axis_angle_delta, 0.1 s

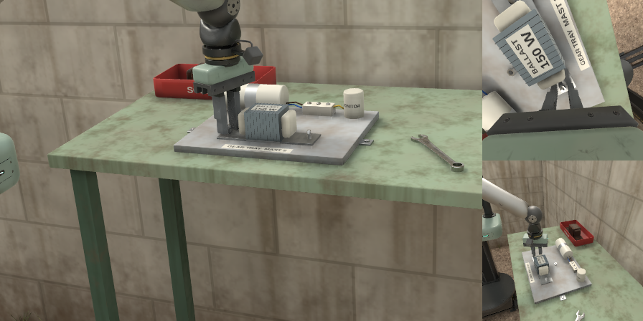R 472 376 914, 0 0 -100, -38 -93 0, 20. Camera 1071 -877 1388, -39 84 -37, 92 39 -8

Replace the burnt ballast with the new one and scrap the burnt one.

position: 0.0 0.0 0.0; rotation: 0.00 0.00 1.00 27.3
